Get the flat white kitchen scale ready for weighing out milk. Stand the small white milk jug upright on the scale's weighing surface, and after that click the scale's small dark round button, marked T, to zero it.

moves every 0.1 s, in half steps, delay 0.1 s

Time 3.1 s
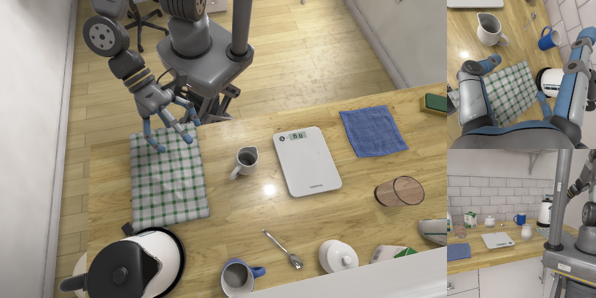C568 R476614303549570449426502432086t500450623i594500610m500550623r406500610e466534386

R535524497498464498500
R533526497498464498500
R533526497498464500500
R533526497498464500500
R533526497498464498500
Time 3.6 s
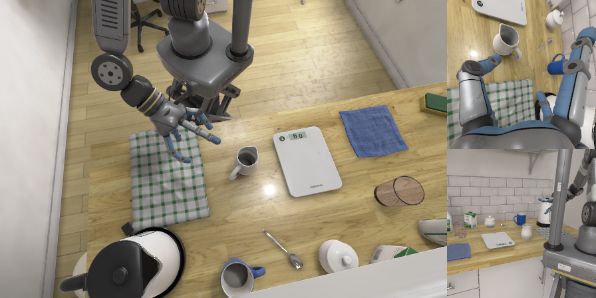C568 R486622302564570468454501411086t500450623i594500610m500550623r406500610e464539373

R535526497498464498500
R535526497498464500500
R533526498498464500500
R533526498498466498500
R533526498498468498500
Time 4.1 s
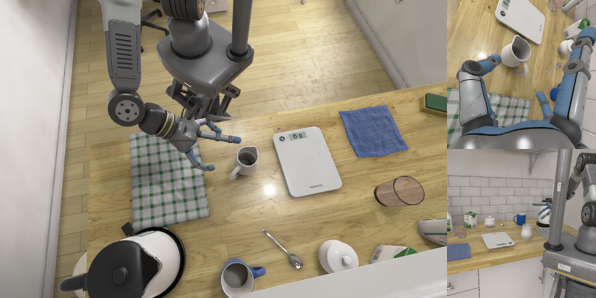C568 R495630301572568491486501401086t500450623i594500610m500550623r406500610e464547360

R528522502498476500500
R520516502
R511508504500498500500
hold
hold
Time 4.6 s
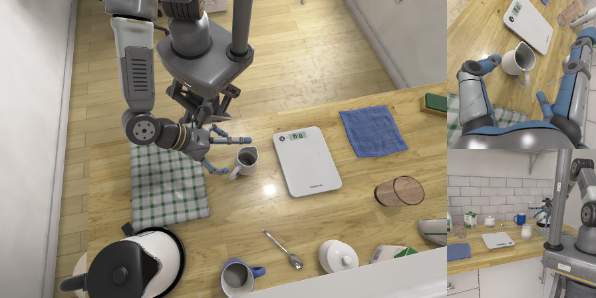C568 R501635301573568501501500400086t500450623i594500610m500550623r406500610e466553354

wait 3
R499494504
hold
hold
R501500504
R511508504
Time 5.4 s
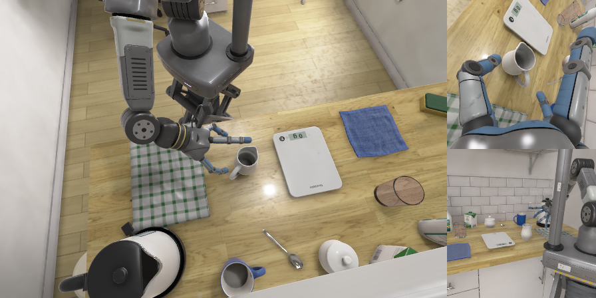C568 R501634301573568500500500400086t500450623i594500610m500550623r406500610e466553354

R523516507
R533526507
R542532506500502500500
R542534504
R538532506t500504500i502500498m500495500r498500498
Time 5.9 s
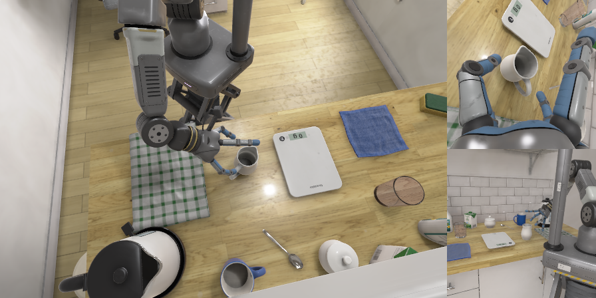C568 R508640301573568500500501400086t500450623i594500610m500550623r406500610e469555352

R530526504
R524520503t500504500m500495500
R516512503t500504500m500495500
R510506502t500504500
R504502503t500509499i502500498m500487498r498500498
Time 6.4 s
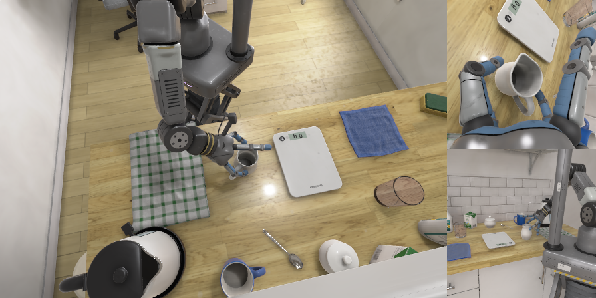C568 R516647302573568500499501400076t500455623i594500611m500544623r406500611e473559349

Rt500501500i503500497m500498500r497500497
Rt500499500i502500498m500501500r498500498
Rt500505500i503500497m500496501r497500497
Rt500512500m500489500
Rt500512500m500489500
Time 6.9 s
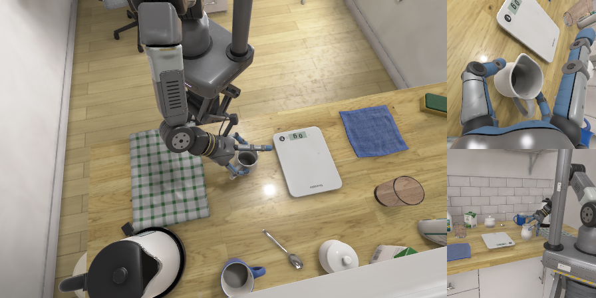C568 R516648302573568500499501400065t500460623i593500612m500539623r407500612e474559348

Rt500506498i503500498m500489497r497500498
Rt500518492i501500499m500471487r499500499
Rt500530484i498500502m500456473r502500502
Rt500533482i495500504m500456471r505500504
Rt500535481i495500504m500454470r505500504
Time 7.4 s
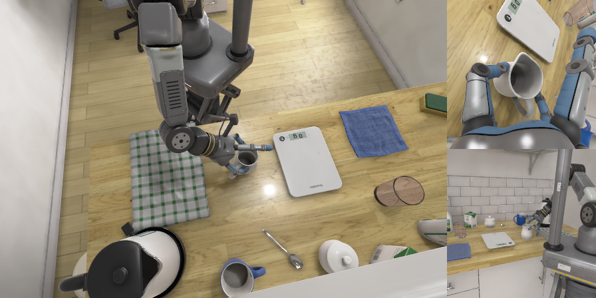C568 R516648302573568500499501400052t500467622i593500611m500532622r407500611e474559348

Rt500534482i495500504r505500504
Ri494500504r506500504
hold
R500494502
R500478502i496500502r504500502
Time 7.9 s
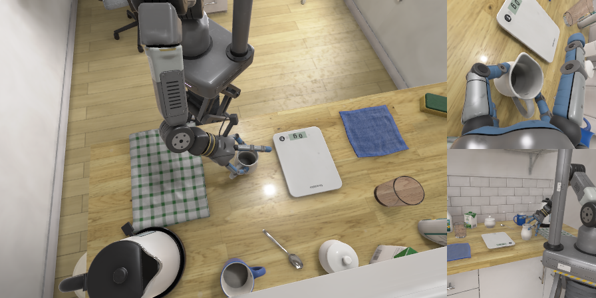C568 R516648302573568500499501400051t500468622i585500617m500533622r415500617e474559348

R503460505498502500500
R519442506500510500500i496500502r504500502
R540430504500518500500i496500502r504500502
R566444505500520500500
R586466507500520500500i496500502r504500502
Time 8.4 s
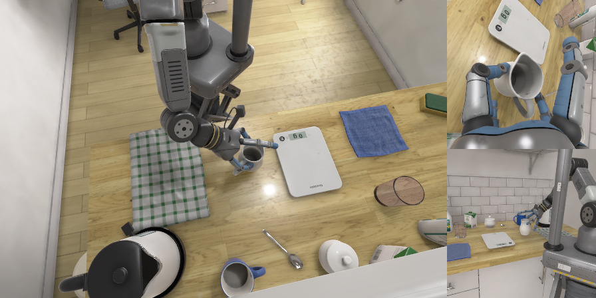C568 R521637301573568495492500400051t500468622i580500620m500533622r420500620e476552355

R596484507500522500500
R599492506498522500500
R596498507498522500500
R595500507500522500500
R591504506500520500500
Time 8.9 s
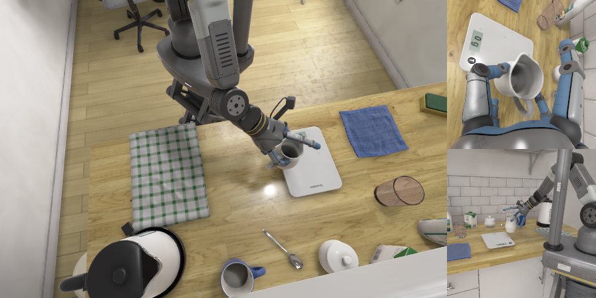C568 R546633302570568480473500404051t500468622i576500622m500533622r424500622e489548361

R582510506498518500500
R562518504498516500500
R542524502500512498500
R522522502
R507516504
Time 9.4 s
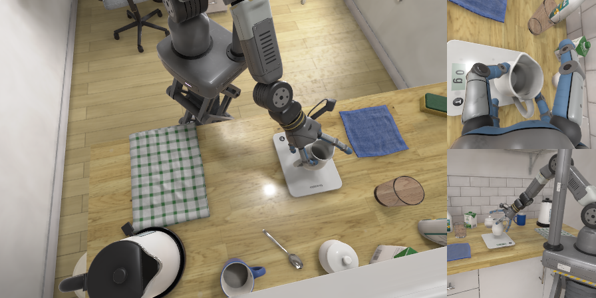C568 R566638302566568469457500409051t500468622i576500622m500533622r424500622e500552362

hold
R498498502
hold
hold
R498504502
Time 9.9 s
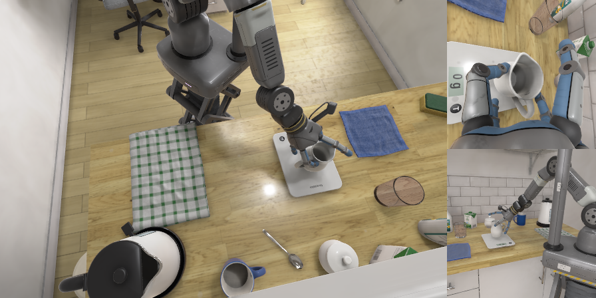C568 R567640302566568469457501410051t500468622i576500622m500533622r424500622e501554361

R497512504498500500500
R497512504
R499508504
R500504502
R500502502
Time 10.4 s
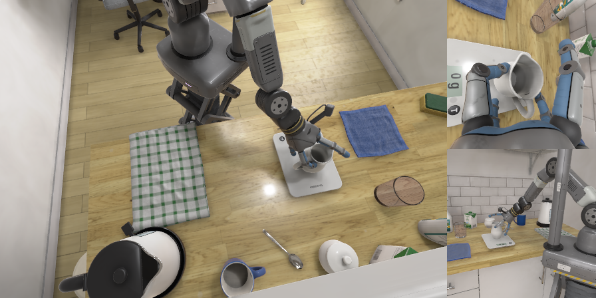C568 R567643302566568469457500410051t500468622i576500622m500533622r424500622e502555360

hold
hold
Rt500526488i499500500m500462480r501500500
Rt500509497m500485496
Rt500499500i501500500m500501500r499500500
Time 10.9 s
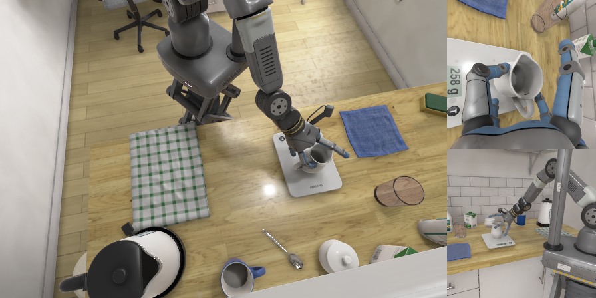C568 R567644302567568469457500410051t500468622i576500622m500533622r424500622e502556360

Rt500497500i501500500m500503500r499500500
Rt500496500m500504500
Rt500491500i509500495m500510500r491500495
Rt500491501i514500491m500508500r486500491
Rt500495501i514500491r486500491
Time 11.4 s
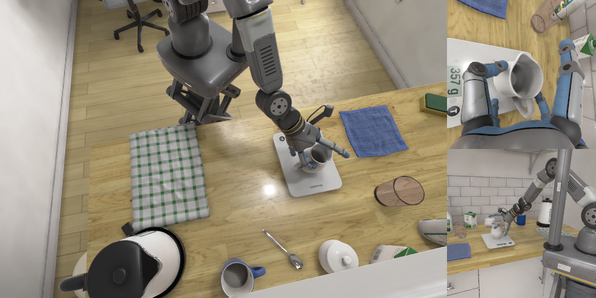C568 R567644302566568469457500410063t500462622i578500621m500538623r422500621e502556360

Ri511500492r489500492
Ri508500494r492500494
R495496503t500494500m500506500
R484484509
R470470516502502500500i501500499r499500499
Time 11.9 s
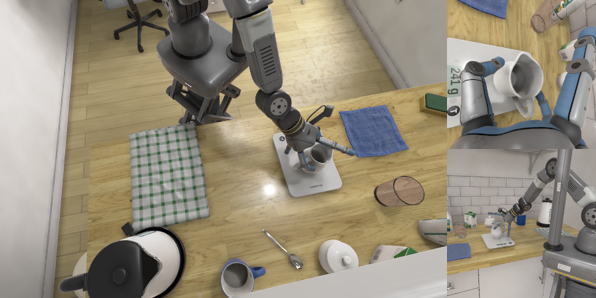C568 R567643302566568469457500410076t500455623i595500609m500544623r405500609e502556360

R456458528508508500500
R444456536517516497500
R440474547524524495500
R441498558526526495500i502500498r498500498
R449522563527526495500
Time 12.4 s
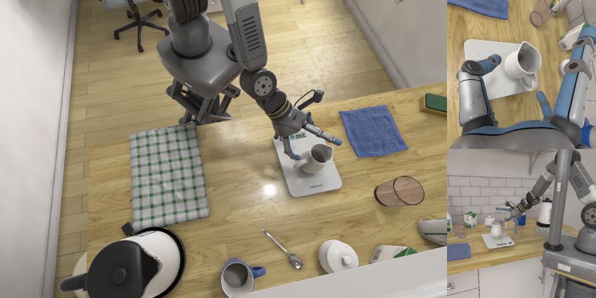C568 R555635310565570469447511416085t500451623i595500610m500549623r405500610e494545368

R457536561526526495500
R467538554523524497500
R472534545519520498500
R481526533515512499500
R488516520509508498500
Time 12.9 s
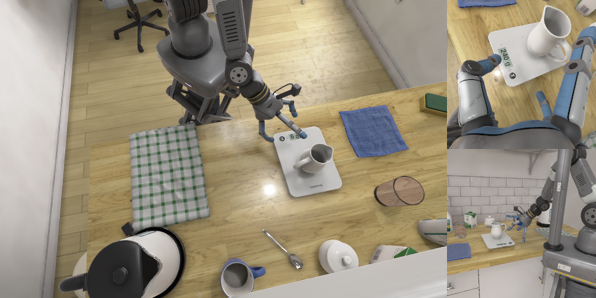C568 R544643325561574470431530434085t500450623i595500610m500549623r405500610e492542371

R494506511
hold
hold
hold
Rt500504501i499500501m500499501r501500501
Rt500521504i483500512m500492505r517500512
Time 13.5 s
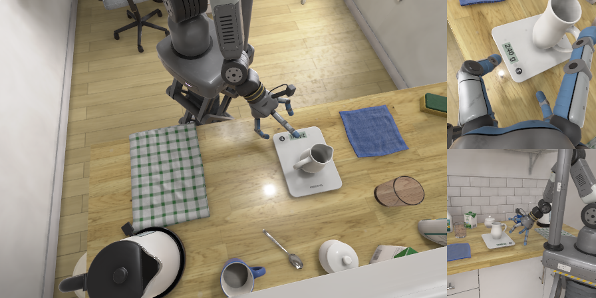C568 R543646327561574471429534438085t500450623i595500610m500549623r405500610e492543371

Rt500540503i456500521m500480508r544500521
Rt500554494i435500519m500474507r565500519
Rt500552484i441500510m500475503r559500510
Rt500534485i461500502r539500502
hold
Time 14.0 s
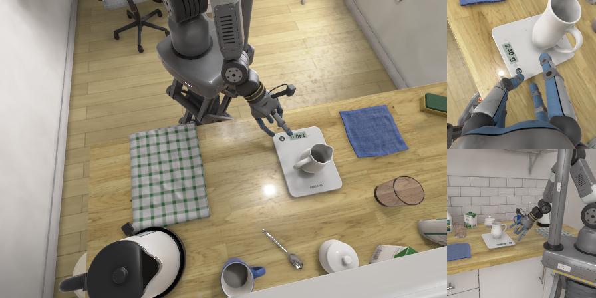C568 R543646327561574471429533438009t500506622i539500632m500528632r461500632e492543371

Rt500502499i491500498r509500498
Rt500497502i492500493m500491493r508500493
Rt500490506i494500480m500491479r506500480
Rt500486507i500500466m500494465r500500466
Rt500485507i505500470m500500465r495500470
